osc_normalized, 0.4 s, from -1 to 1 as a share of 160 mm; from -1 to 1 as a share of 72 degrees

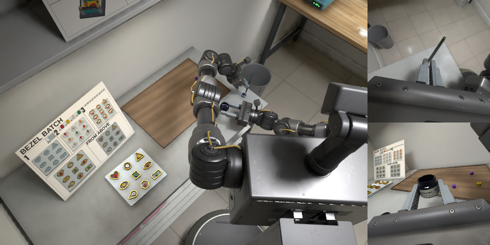R 540 139 88, 26 97 0, 97 -26 0, 42. L 678 30 100, 10 -64 -76, -99 -17 1, 5. Base. Camera -264 350 1267, 52 -2 -86, 4 -100 4

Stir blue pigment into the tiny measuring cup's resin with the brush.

[0.000, 0.000, 0.000, 0.000, 0.000, 0.000, 0.40, -0.044, 0.012, 0.000, 0.001, -0.003, 0.000, 1.00, 0.000, 0.000, 0.000]
